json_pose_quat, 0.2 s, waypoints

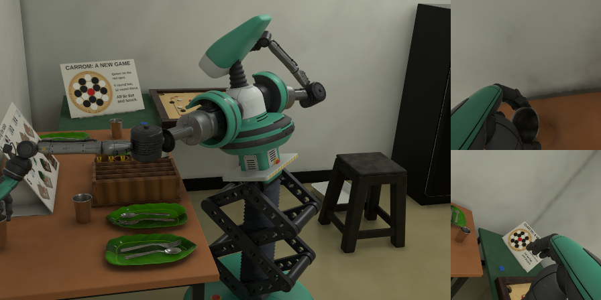R 366 -335 355, 46 8 -88, 87 15 47, 96, tips 15 -12 123, 21 106 124, 4 106 125, -13 107 122, -28 104 102. L 390 854 92, 0 0 -100, -29 -96 0, 48, tips 15 -15 124, 24 -77 125, 7 -79 125, -10 -40 62, -21 -40 55. Base. Camera -770 1625 816, 46 -81 -36, -86 -50 4
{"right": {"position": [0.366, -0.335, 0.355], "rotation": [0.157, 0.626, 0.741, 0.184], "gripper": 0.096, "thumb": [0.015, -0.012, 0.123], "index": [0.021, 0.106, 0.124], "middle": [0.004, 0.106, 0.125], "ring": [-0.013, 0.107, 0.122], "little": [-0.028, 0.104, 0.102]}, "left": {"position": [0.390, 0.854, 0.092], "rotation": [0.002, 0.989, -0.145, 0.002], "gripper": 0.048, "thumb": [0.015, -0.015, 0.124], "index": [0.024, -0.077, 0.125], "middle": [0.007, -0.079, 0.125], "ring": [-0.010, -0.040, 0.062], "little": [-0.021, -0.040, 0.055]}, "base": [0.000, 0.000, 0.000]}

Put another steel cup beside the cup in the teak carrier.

{"left": {"position": [0.396, 0.819, 0.126], "rotation": [-0.001, 0.975, -0.221, 0.000], "gripper": 0.033, "thumb": [0.016, -0.035, 0.121], "index": [0.023, -0.066, 0.124], "middle": [0.006, -0.068, 0.123], "ring": [-0.010, -0.040, 0.060], "little": [-0.020, -0.040, 0.054]}}
